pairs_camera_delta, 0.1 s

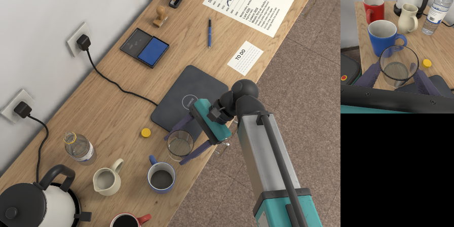R 19 107 955, -66 60 44, -53 -80 30, 77. Camera 978, 2 -36 -93

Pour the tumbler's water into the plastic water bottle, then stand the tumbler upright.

position x=-3 y=-13 z=-29 rotation rx=+0.0 ry=-0.3 rz=+0.6 grip=-10
